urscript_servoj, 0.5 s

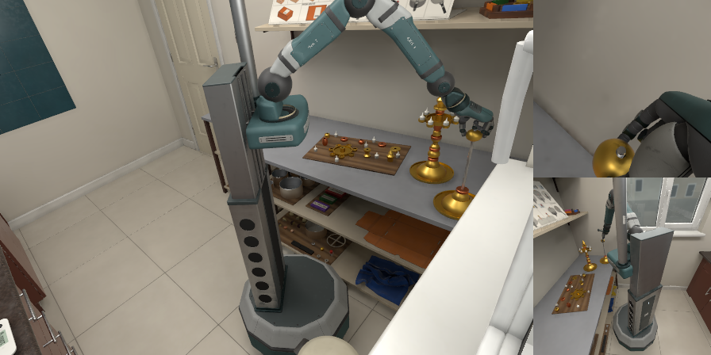R joints 0 45 99 -4 28, 701 24 312, 12 28 -95, 92 -39 0, 26, tips 14 18 124, 16 74 125, 7 45 62. Torso joints 810. Base. Camera 244 -1036 865, -21 82 -53, 98 15 -15
servoj([0.0083, 0.7807, 1.7266, -0.0767, 0.4950])
rq_move(186)
set_thumb([0.014, 0.018, 0.124])
set_index([0.016, 0.074, 0.125])
set_middle([0.007, 0.045, 0.062])
set_torso([0.810])
set_base([0.000, 0.000, 0.0000])

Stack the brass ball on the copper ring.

servoj([0.0088, 1.0700, 1.6168, -0.2579, 0.4950])
rq_move(226)
set_thumb([0.015, 0.030, 0.122])
set_index([0.016, 0.062, 0.123])
set_base([0.000, 0.000, -0.0005])
